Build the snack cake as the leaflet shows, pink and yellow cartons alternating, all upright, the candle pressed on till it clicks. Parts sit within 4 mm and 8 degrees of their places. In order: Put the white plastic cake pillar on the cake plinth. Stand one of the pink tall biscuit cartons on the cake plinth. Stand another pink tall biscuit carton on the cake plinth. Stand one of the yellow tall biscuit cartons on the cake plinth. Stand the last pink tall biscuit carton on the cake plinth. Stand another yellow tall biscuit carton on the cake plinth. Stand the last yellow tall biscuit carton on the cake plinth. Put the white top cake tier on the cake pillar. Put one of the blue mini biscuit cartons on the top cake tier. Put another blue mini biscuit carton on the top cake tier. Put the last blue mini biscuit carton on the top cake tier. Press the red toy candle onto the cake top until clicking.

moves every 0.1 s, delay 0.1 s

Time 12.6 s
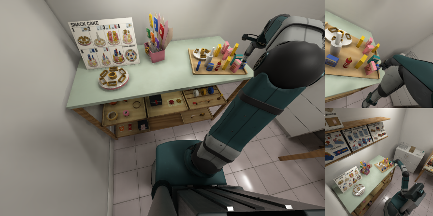C559 R625599397500600500555500584096t515488623i521606624m504606625e565537297 E499559

hold
R500498500
R500494500e500494500
R500488500e500487500
R500483500e500481500
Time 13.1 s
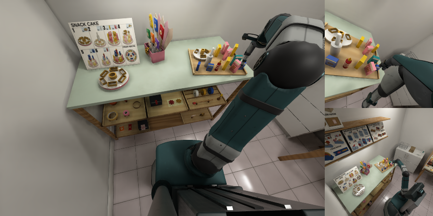C559 R625599397500600500555500584096t515488623i521606624m504606625e565537297 E499559

R500478500e500479500
R500474500e500478500
R500474500e500478500
R500476500e500478500
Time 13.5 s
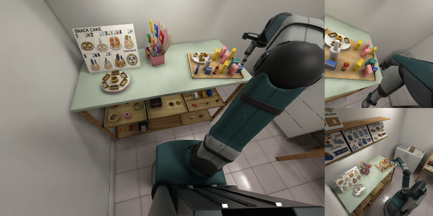C559 R625598397500600500555500584096t515488623i521606624m504606625e565536296 E499559

R500478500e500478500
R500479500e500479500
R500480500e500479500
R500478500e500479500
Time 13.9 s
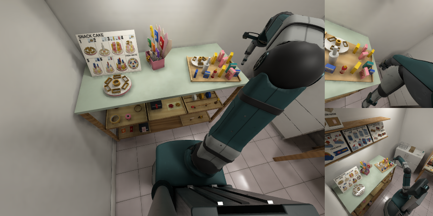C559 R625598397500600500555500584096t515488623i521606624m504606625e565537296 E499559

R500479500e500479500
R500480500e500479500
R500480500e500479500
R500479500e500479500
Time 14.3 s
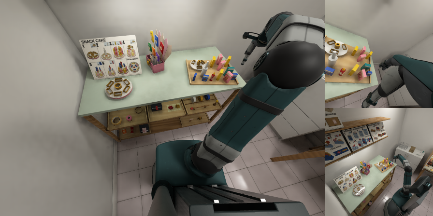C559 R625598397500600500555500584096t515488623i521606624m504606625e565537296 E499559

R500480499e500479500
R500479500e500479500
R500478500e500479500
R500479500e500479500
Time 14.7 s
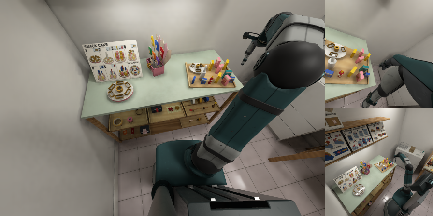C559 R625597397500600500555500584096t515488623i521606624m504606625e565537296 E499559

R500483500e500479500
R500488500e500481501
R500494500
hold
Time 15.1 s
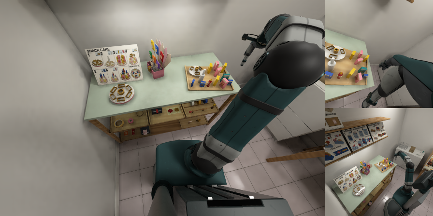C559 R625600397500600500555500584096t515488623i521606624m504606625e565537297 E499559

hold
hold
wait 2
E499489
E496467
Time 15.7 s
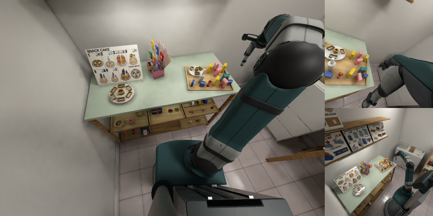C559 R625599397500600500555500584096t515488623i521606624m504606625e565537297 E499559

E493447
E493443
E495459
hold
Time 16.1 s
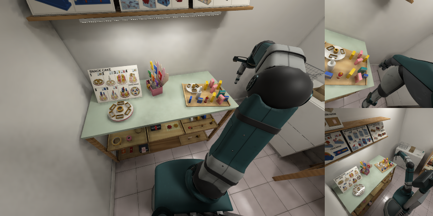C547 R621603397500600500552500585096t515488623i521606624m504606625e563540295 E497547

hold
hold
hold
hold
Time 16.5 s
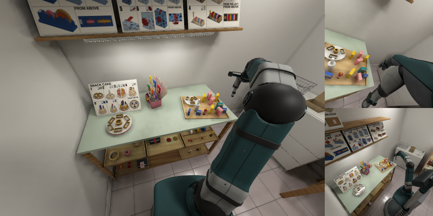C545 R619604397500600500552500585096t515488623i521606624m504606625e563541295 E497545

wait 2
Ri499500500m500491500
Ri497500500m500470494
Ri495500500m501448474
Ri495500500m502451454
Rm502472458
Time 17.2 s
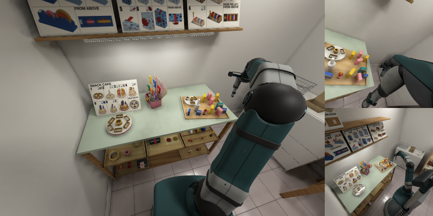C545 R619604397500600500552500585076t515488623i517605624m505552598e563541295 E497545

Rm501491476
hold
hold
hold
hold
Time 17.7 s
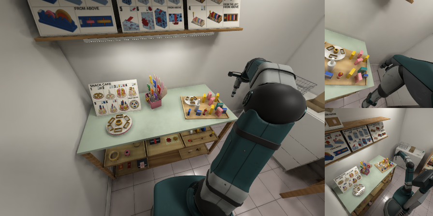C545 R619604397500600500552500585072t515488623i515605624m506543575e563541295 E497545

hold
B502500499
B510500494
B523500486
B538499478
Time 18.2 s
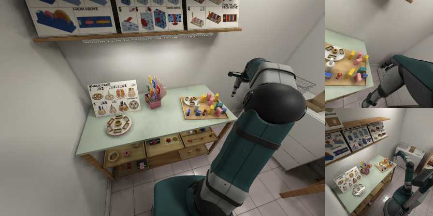C544 R620603398500600501552500585072t515488623i515605624m506543575e563541296 E497545

R501502503 B549499471
B557498468
B560498465
B560498466
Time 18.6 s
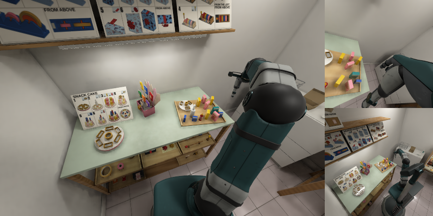C545 R620604397500600500552500585072t515488623i515605624m506543575e563541295 E497545

B555498470
B546499474
B534499481
R499499498 B519500489
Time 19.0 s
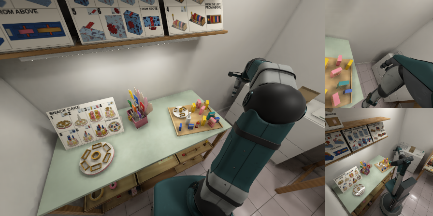C545 R620604397500600500552500585072t515488623i515605624m506543575e563541294 E497545

hold
R500498497
hold
hold
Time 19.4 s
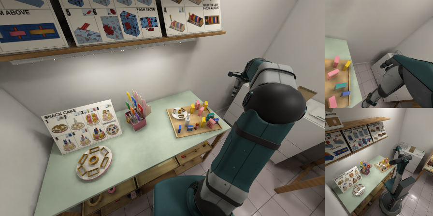C544 R620604397500600500552500585072t515488623i515605624m506543575e563541295 E497545

hold
hold
hold
hold
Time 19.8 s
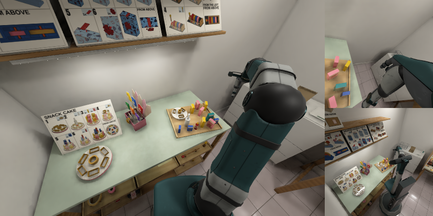C545 R620604397500600500552500585072t515488623i515605624m506543575e563541295 E497545

hold
hold
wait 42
R489508498503502502500t500508502i500486502
R476517495506505503500t500511502i500483502
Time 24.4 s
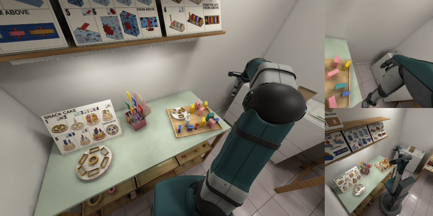C545 R619604397499600501552500585071t515488623i515605624m506543575e562541294 E497545

R466523492509507505500t500514501i500485501
R461526492511507506500t500511500i500489500
R460529492511507507500t500509499i500497499
R460531491511507508500t500510500i500496500
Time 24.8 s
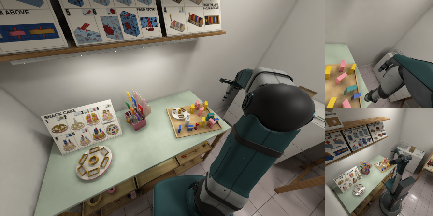C545 R605614395493599515560492579045t515504625i515585626m506543575e555536286 E497545

R461531490511508509500t500502500i500496500
R461531490512507510500t500513500i501483499m500500498
R462531492512507510500t500502500i500496500m500500499
R463532493511506511500t501516498i501487498m500500498
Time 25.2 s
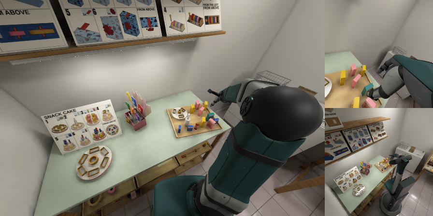C545 R588627391483593533570488570030t515514625i516574625m506543573e551535283 E497545

R464532494511505511500t500497499i500507500m500500501
R466532495511505512500
R468532498511505512500
R469532501511504512500
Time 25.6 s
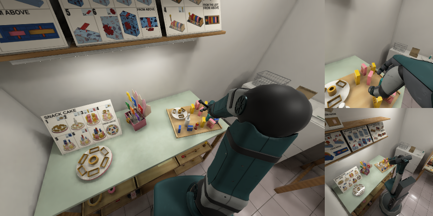C545 R573641389471582550578489562032t515514624i516579625m506543574e551537289 E497545

R469532502510503513500
R470531503510503513500
R472530503510502513500
R475528502508502512500
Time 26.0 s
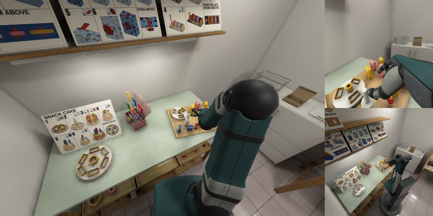C545 R560653391460567563582495557035t515512624i516580625m506543574e551544304 E497545

R482523502505501508500
R490517501503500504500
R496510500502500502500
hold
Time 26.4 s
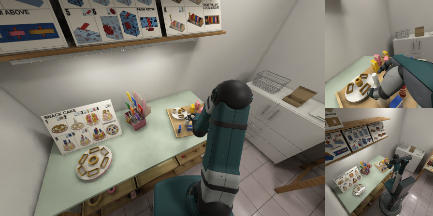C545 R554662391455558568583500556035t515512624i516580625m506543574e551550314 E497545

hold
hold
hold
R501506501
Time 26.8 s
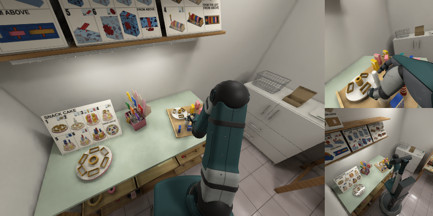C545 R554662391454557568583500556035t515512624i516580625m506543574e551550314 E497545

R501513501499500500500
R501519501
R501521501
R501518500
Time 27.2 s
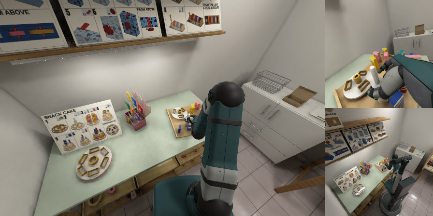C545 R554670392455558568583500556035t515512624i516580625m506543574e552556320 E497545

R501513500
R500507499
hold
hold
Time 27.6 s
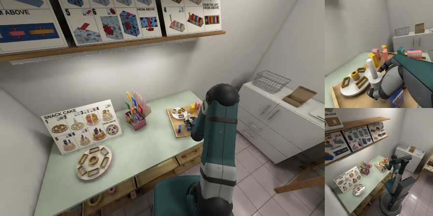C545 R554673392455558568583500556035t515512624i516580625m506543574e553559323 E497545

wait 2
R500498499
R500497498501500500500
R500498498
hold
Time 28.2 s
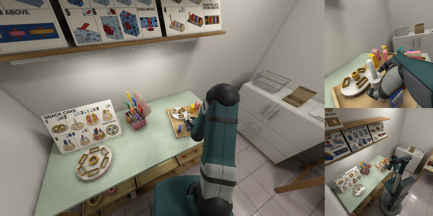C545 R554672391455558568583500556035t515512624i516580625m506543574e553558322 E497545

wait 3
Rt500506500i500495500
hold
hold
Rt500504500i500496500
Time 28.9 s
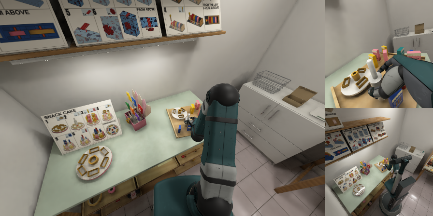C545 R554672391455557568583500556028t515517624i516576625m506543574e553558322 E497545

Ri500496500
Rt500503500
Rt499503500i499496500
Ri499501500
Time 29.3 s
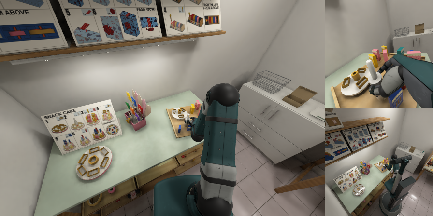C545 R554672391455557568583500556023t515520624i515573625m506543574e553558322 E497545

Rt500502500i500497500
Rt501507499i501491498m500500497
Rt501511498i502486497
Ri501488498m500500497
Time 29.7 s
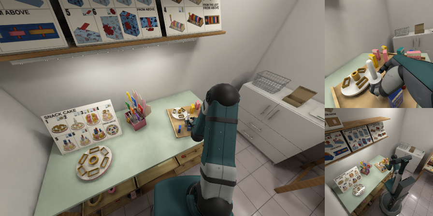C545 R554672391455557568583500556021t515521624i515571625m506543572e553558322 E497545

R501493500t501513498i501488498m500500497
R501481500m500500497
R500466499m500500497
R499455499m500500497
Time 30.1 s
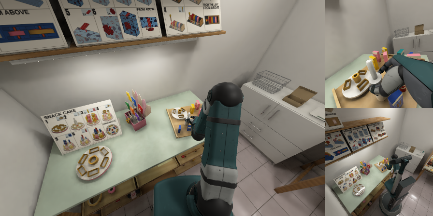C545 R554665391455557568583500555021t515522624i515571625m506543568e552552316 E497545

R496449500
R493447501500499500500m500500497
R491448501500498500500
R490448501500498500500
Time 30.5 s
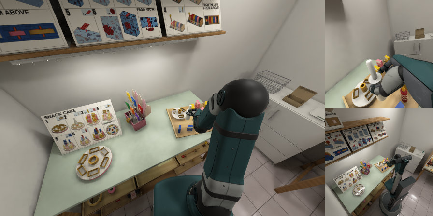C545 R552643391454557568582500557021t515522624i515571625m506543565e548539295 E497545

R489448501500498500500m500501498
R489448501500497500500
R487449501500497500500
R483450501500496500500
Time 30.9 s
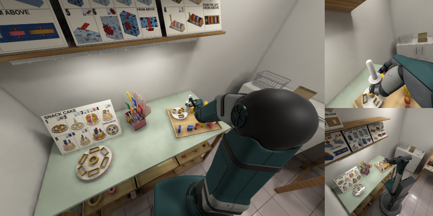C545 R547621391451557566580500560021t515522624i515571625m506544563e544533274 E497545

R476454500500495500500
R469458500500493500500
R463464499500492500500
R457470498500490500500
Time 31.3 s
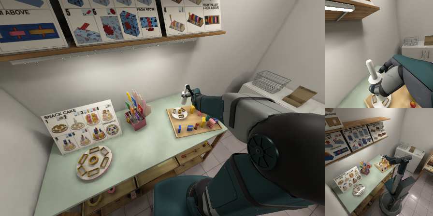C545 R535603391445558561574500567021t515522624i515571625m506544563e543532262 E497545

R453475496500489500500
R451479494500489500500
R450483491500489501500
R448486489500488501500
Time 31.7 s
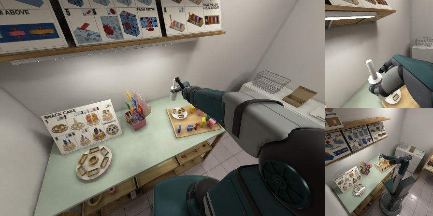C545 R515593388437558552563500578021t515522624i515571625m506544563e544532257 E497545

R448489487500488500500
R448492485500488500500
R448494482500488501500
R449496480500488501500
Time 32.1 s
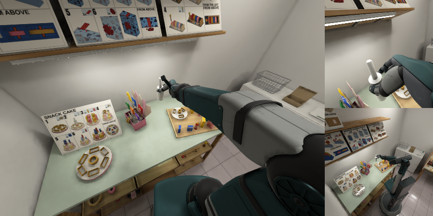C545 R494589382429558540549500587021t515522624i515571625m506544563e545532255 E497545

R450497477500488500500
R451498475500488500500
R452499473500488500500
R452501472500488501500
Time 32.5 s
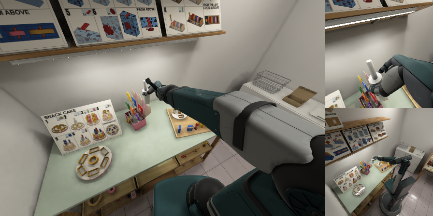C545 R474588371423558527533500594021t515522624i515571625m506544563e546532255 E497545

R453502470500488501500
R455503468500488500500
R456504467500488500500
R456506466500488500500
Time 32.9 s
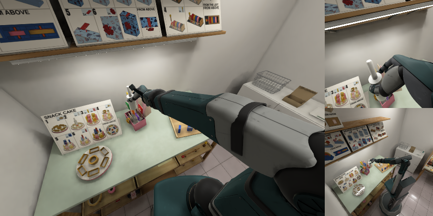C545 R456589358419558513516500599021t515522624i515571625m506544563e547532257 E497545

R457508465500488500500
R459510464500488501500
R460512463500488501500
R461514463500488500500
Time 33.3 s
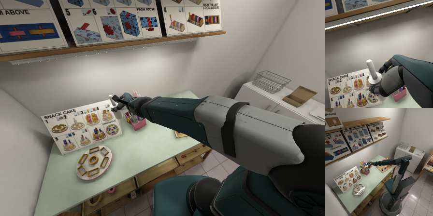C545 R439593344418558500499500600021t515522624i515571625m506544563e545532260 E497545

R461518464500489500500
R462521465499489500500t500512497m500501500
R463525467499490500500
R464528470500491501500
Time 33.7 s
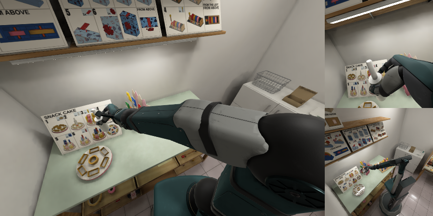C545 R424601329420558487484500599022t515522624i515571625m506545563e538532265 E497545

R465533474500492501500
R466537479500493500500
R467541485500494500500
R469543491500496501500
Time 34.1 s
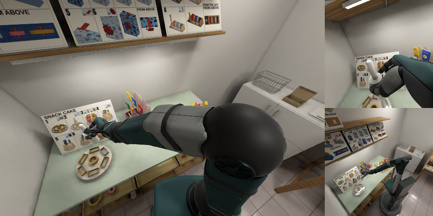C545 R410616320421558479474500596022t514522624i515571625m506545563e523535272 E497545

R471546495500497501500
R472546498500497500500
R472547499500498500500
R472547499500498501500
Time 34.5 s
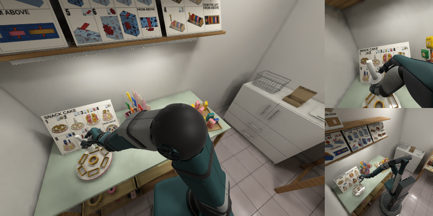C545 R397635319422558475469500595022t514522624i515571625m506545563e504543280 E497545

R474545499500498501500
R476543499500498500500
R481537500
R489529501
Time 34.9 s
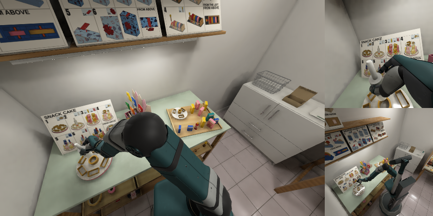C545 R387652318423558472466500594022t514522624i515571625m506545563e489555285 E497545

R496518501500500501500
hold
R501501500
hold
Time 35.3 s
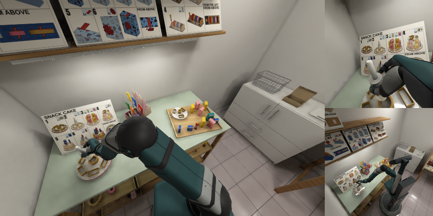C545 R386657318423557472466500594022t514522624i515571625m506545563e486559286 E497545

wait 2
R506503498499500498500
R511506497498501497500
R509508498
R503510499
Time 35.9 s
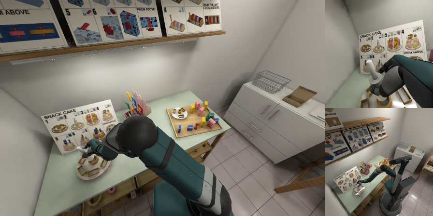C545 R388659317424559472467502594022t514522624i515571625m506545563e486558286 E497545

R500507500
R500503500
hold
hold
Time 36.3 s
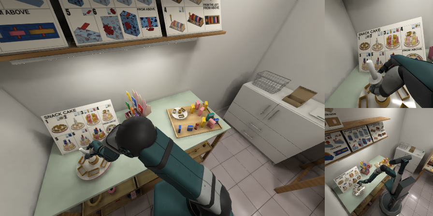C545 R389661317424559472467503594022t514522624i515571625m506545563e485559286 E497545

hold
R500502499499500500500
R500505499
R500506500
R500506500
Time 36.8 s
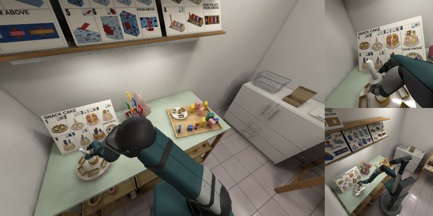C545 R388663317424559472467503594022t514522624i515571625m506545563e484560287 E497545

R501507500
R501507500t502512498
R500507500
R500507500
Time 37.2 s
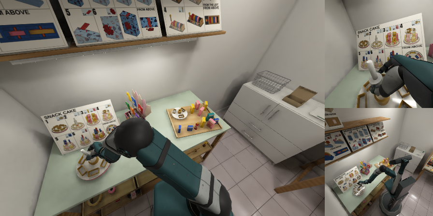C545 R389666317424558472467503594022t514522624i515571625m506545563e483562287 E497545

R501507500
R501506500
hold
hold
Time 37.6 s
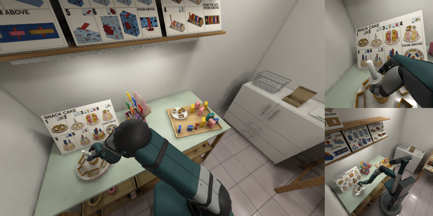C545 R389668317424559472467503594022t514522624i515571625m506545563e482564288 E497545

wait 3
Rt501506499i501494499
R500499500t500501500i500499500
R500498500t500498500i500502500
R500496500t500496500i500504500
R501487500t500491500i500509500m500499503
R501475500t501492500m500499506
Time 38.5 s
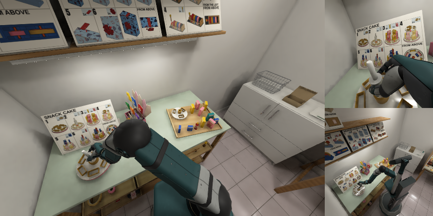C545 R389667317424559472467503594027t514518624i515575625m506545563e483562287 E497545

R501461500500500500500t501495500m500500506
R501452503m500500506
R507455516501503499500m500499505
R513462531501505498500m500499504
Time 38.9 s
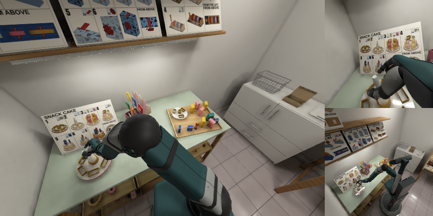C545 R389650319424559472468503595036t515512624i515581626m506544571e493552284 E497545

R516468539501506497500
R518470541502506497500
R521471541502506497500m500500501
R522472541502506497500
